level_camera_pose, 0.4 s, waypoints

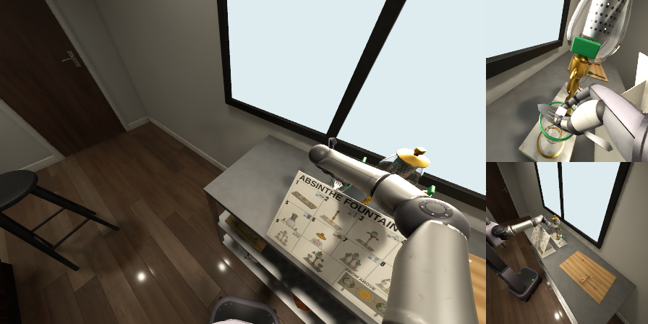R 402 514 410, 38 83 41, 73 1 -69, 5, tips 13 27 104, 13 51 105, 6 38 54, -8 36 48. Base. Head 11 46. Camera 682, 0 72 70, 100 0 0
R601628352538583541573501431005t500500500i500500500m500500500r500500500 B500500500 E500500

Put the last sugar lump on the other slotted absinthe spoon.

R601630352538583541573501431000t500507498i501493498
